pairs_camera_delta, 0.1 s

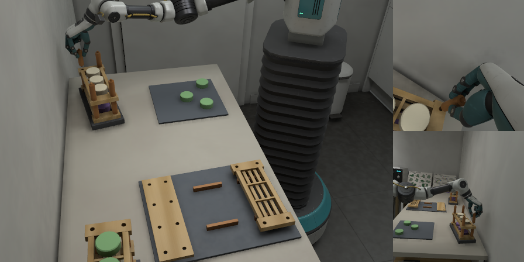R -447 -295 1561, -7 79 61, -97 8 -22, 10, tips 15 31 124, 24 54 126, 6 58 126, -10 43 56, -22 41 51. Base. Camera 912, 1 -79 -61

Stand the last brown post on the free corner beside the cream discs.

position x=+0 y=+6 z=+6 rotation rx=+0.0 ry=+0.4 rz=+0.2 grip=-10 thumb thumb_x=+2 thumb_y=+18 thumb_z=-6 index index_x=-2 index_y=-10 index_z=-4 middle middle_x=+0 middle_y=-9 middle_z=-4 ring ring_x=+0 ring_y=+0 ring_z=+0 little little_x=+1 little_y=-1 little_z=+1 | base forward=+0 left=+0 turn_left=+0.0
